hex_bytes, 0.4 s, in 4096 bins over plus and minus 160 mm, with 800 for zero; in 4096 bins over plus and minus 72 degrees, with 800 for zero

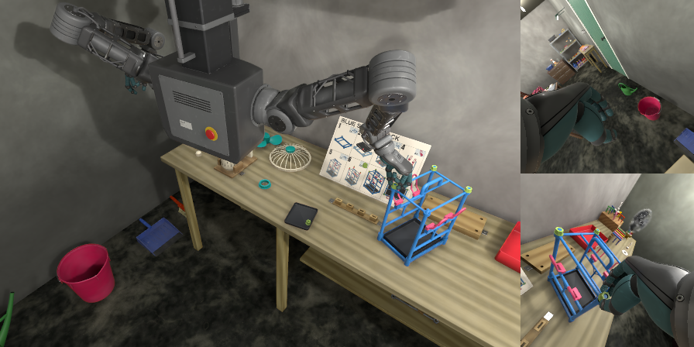R 445 783 893, 0 100 1, 83 1 -55, 13, tips 14 33 124, 24 60 125, 6 62 125, -10 40 62. L -544 625 1367, -1 100 0, 77 1 63, 26, tips 15 -26 124, 24 -68 126, 6 -67 125, -10 -40 66. Base. Camera 1078, -2 63 78, 100 3 0

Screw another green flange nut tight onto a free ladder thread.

80280780E7F4809D46FFF80C8377EB7F97E27FE8017DE7F68008007DF800800800800800800B87800800800800800800800800800800800800800800800
